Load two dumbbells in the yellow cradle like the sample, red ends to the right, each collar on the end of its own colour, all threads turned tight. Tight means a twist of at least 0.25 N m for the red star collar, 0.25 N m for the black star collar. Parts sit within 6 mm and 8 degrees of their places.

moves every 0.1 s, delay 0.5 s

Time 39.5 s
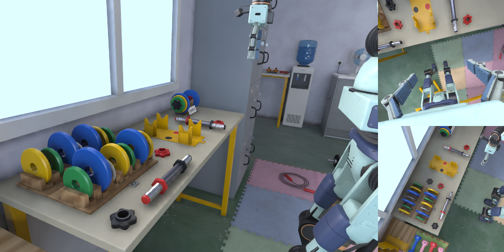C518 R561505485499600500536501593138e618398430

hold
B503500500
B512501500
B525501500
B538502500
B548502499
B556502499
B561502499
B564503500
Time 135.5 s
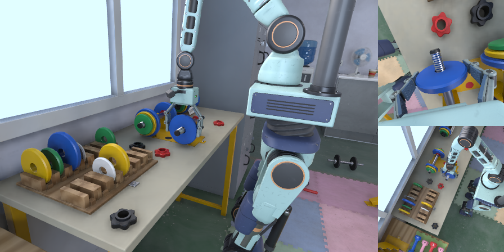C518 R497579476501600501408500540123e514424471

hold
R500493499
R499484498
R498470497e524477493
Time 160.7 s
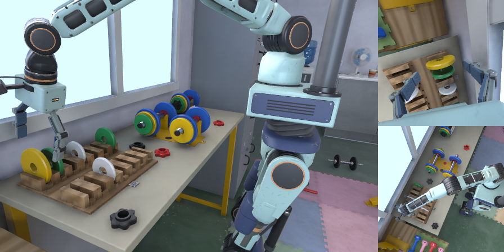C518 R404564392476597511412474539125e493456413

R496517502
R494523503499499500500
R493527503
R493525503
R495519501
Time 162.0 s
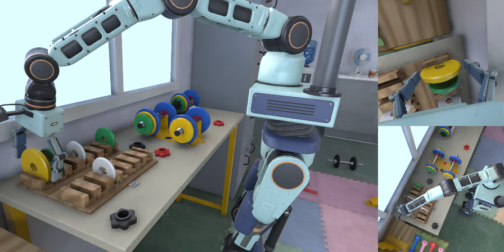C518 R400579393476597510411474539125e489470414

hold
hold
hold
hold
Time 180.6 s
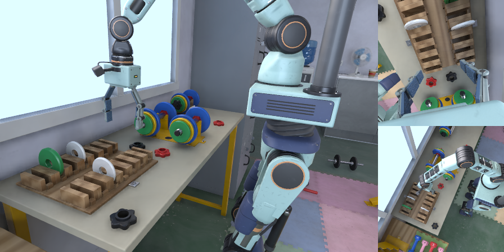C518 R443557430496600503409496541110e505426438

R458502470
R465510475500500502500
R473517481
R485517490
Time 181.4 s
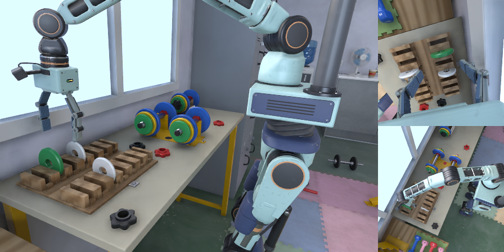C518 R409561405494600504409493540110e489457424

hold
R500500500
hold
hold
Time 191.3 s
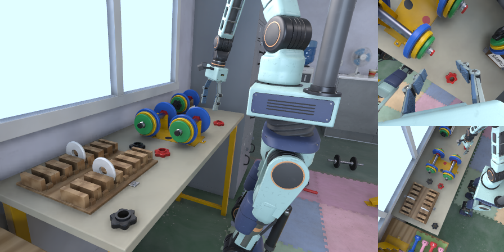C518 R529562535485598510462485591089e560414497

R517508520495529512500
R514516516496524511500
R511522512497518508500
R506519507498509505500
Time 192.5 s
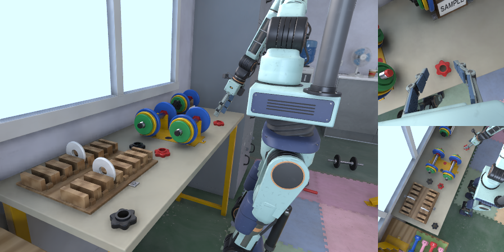C518 R545576553465591521553501585078e600434512

R500505500
R501511500
R501519501
R501523501501500500500
R501521500e512523509
R500514499e508516506
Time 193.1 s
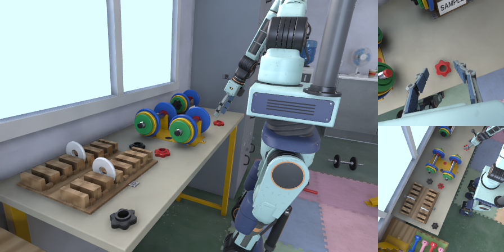C518 R545576553465591521553500585078e600435513

R500507499e503508503
Re501503501
hold
R500499500500500500460
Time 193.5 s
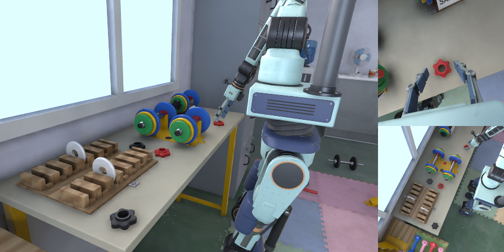C518 R546585554465591522553500585078e604444517

R500500500500500500460
R500500500500500500460
R500500500500500500467
hold
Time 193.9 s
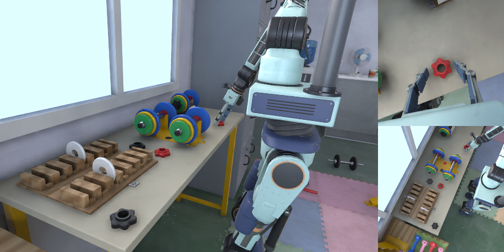C518 R546588553465591522553500585078e605446518

R500500500
hold
hold
R500493500
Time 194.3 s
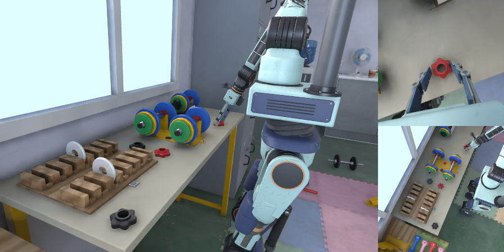C518 R546588553465591522553500585053e605446518

R500485500499501500500
R498475498494503502500
R495470495488506504500
R490476492480510507500e450472495
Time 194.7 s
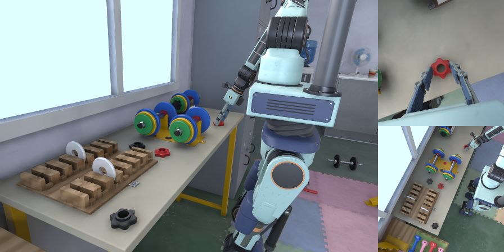C518 R546588553465591522553500585052e605446518

R486487490474514508500e448489504
R484493490471516507500
R486495488469516505500
R486496487468515503500
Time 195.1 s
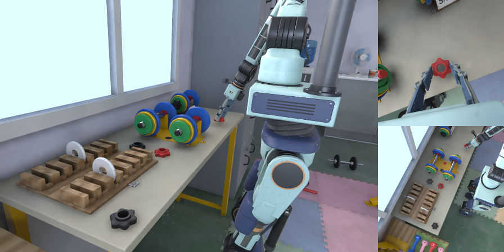C518 R545578552463592516557509582052e597435514

R485497487467514501500
R485496487467513499500
R486495487467513497500
R486496487467512495500
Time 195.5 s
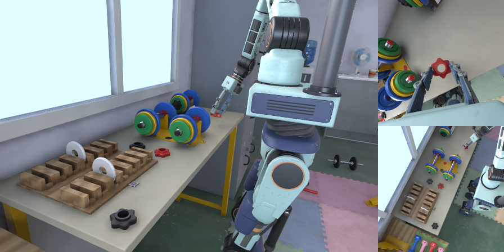C518 R539574548453587487570546555052e579435518

R485496487466510493500
R485495487467508492500
R486496488468507490500
R487504489471505490500
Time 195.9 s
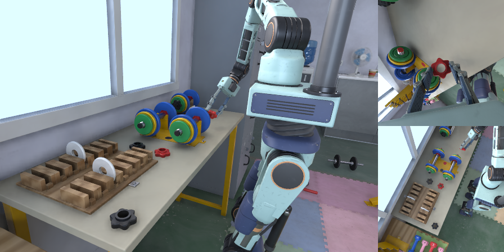C518 R532572542448574456577562513052e570448525

R489511490476503492500
R493511491486502495500
R496506492
R498502494
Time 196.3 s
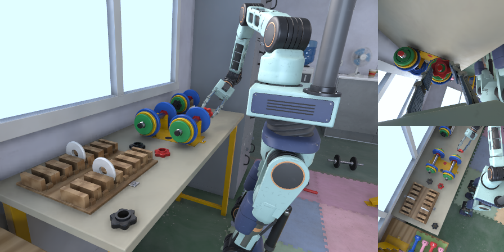C518 R526570537449551431584548474052e564466531

R498501497
R499501499
hold
hold
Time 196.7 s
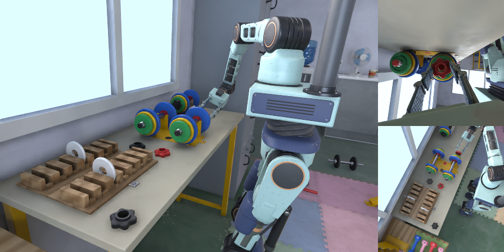C518 R523574533451538422586534462052e561480533

hold
hold
R498499497
R496499494500501500500
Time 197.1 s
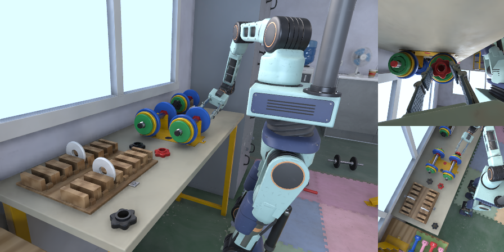C518 R522575532451539422586534462052e561479533

R496500493
R497500494500500499500
R497500495498500496500
R497500495496499491500
R497499495494499487500
R497500495493499484500
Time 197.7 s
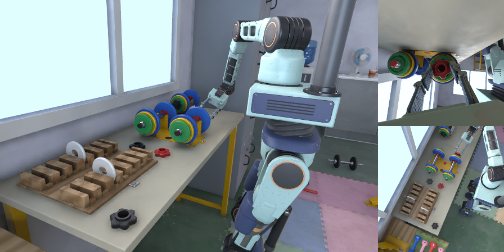C518 R521575531450539423586534462052e560478532

R497500495492499484500
R497500496493499486500
R499500498496499491500
R500500500
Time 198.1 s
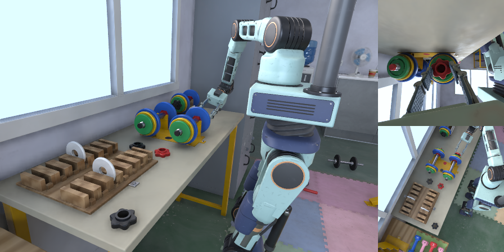C518 R521575531455541421589522460052e557477532

R501500501499500499500
R501500502
hold
hold
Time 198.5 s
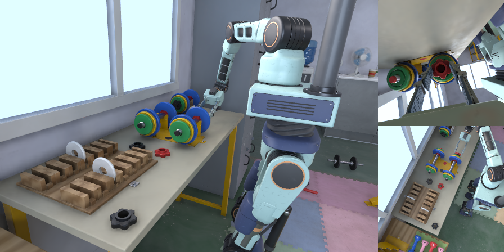C518 R521575531463542417591501459052e552480531

hold
hold
hold
R501500501
R500500500500500500516
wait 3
R500498500
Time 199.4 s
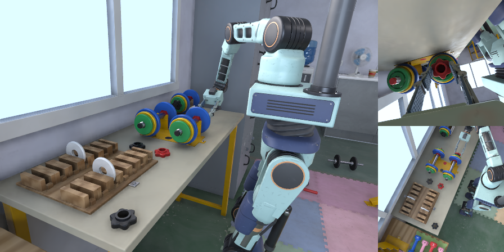C518 R521575531463542417591500459052e552480531

R500490500
R500481500499500501500
R499477500497501505500
R498476500495502508488
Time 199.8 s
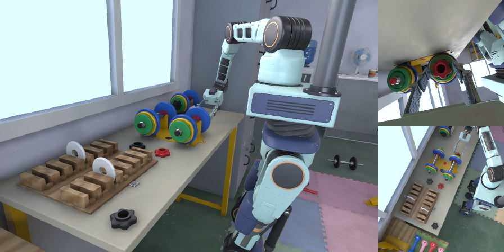C518 R521575531463542417591500459068e552480531

R495482499493502511500
R492490499493502512500
R494496499495502507500
hold
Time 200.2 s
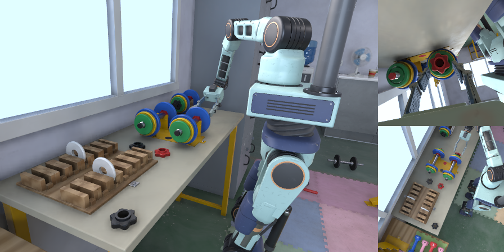C518 R520568531461539417591502459068e553476531

hold
R500501500500500501460
R500501500500500501460
R500500500500500500460
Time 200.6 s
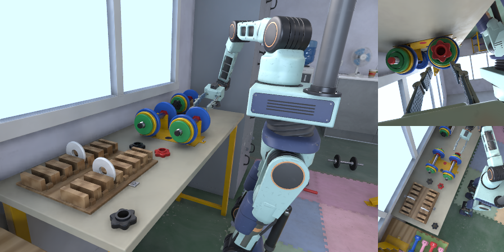C518 R518563531454526415589511456056e557479532

R500500500500500500460
R500500500500500500468
hold
hold
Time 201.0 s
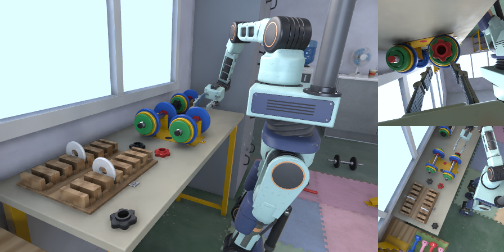C518 R518563531454525415589512455045e557480532

hold
R499501501
R495506503501503499500
R490512505502505499500
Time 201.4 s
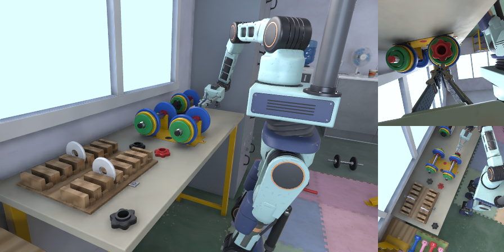C518 R518563531454525415589511455000e557480532

R487517506505507500500
R487519506509507502500
R491523504514506503500
R495527502517504504500
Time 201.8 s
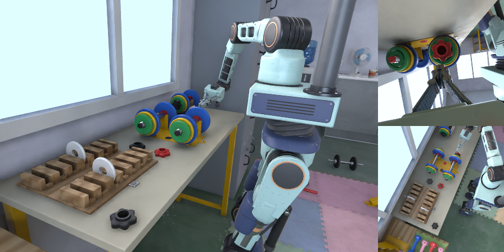C518 R517564531453526416588511454000e557480532

R503529498518499504500
R511528494517494504500
R521523489514489504500
R528514487510487504500
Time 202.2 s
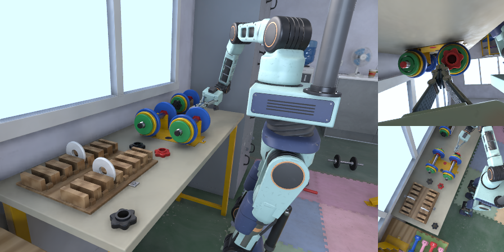C518 R512572533444535425583520448000e558479532

R530502487504486503500
R528492488497486502500
R522481489492488502500
R514473492489491503500
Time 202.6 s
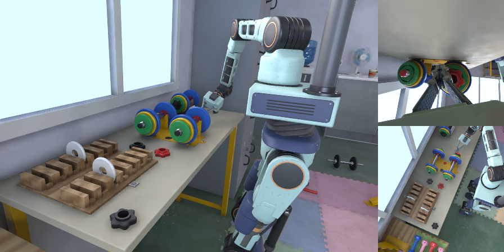C518 R516583532446548431584537460000e558476532

R506469495487496504500
R499468498487501505500
R488471502488505505500
R478478507490509503500
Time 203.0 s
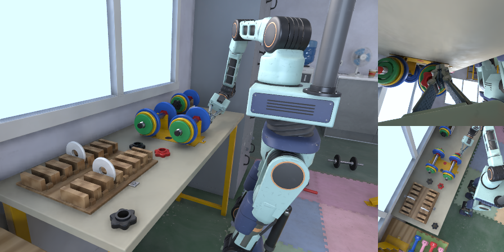C518 R527581527458546422588540476000e559477532

R472487511494512502500
R472496513498514500500
R474509512502514498500e498496499
R478520510506512496500
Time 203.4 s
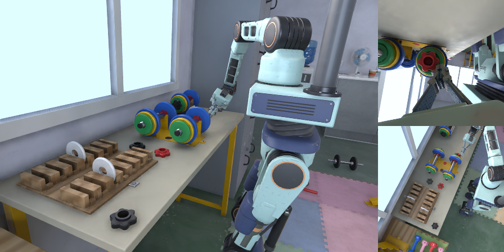C518 R527568526456529415586541469000e562479533

R485528507510508495500
R492530504512504494500
R503530498512499493500
R512528494512494494500
